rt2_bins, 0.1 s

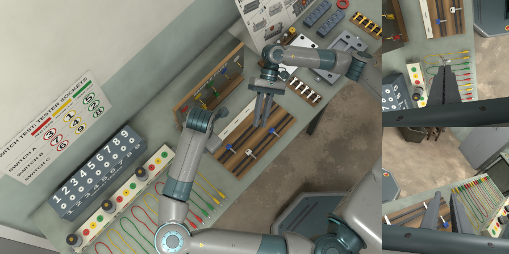R 521 -5 192, -44 75 -49, 62 65 44, 20. L 568 225 322, 0 0 -100, -100 0 0, 1. Base. Camera 185 508 1813, 30 -19 -94, -71 -70 -8

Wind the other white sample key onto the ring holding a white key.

0 125 132 118 113 113 138 215 128 128 128 128 128 128 255 128 128 128
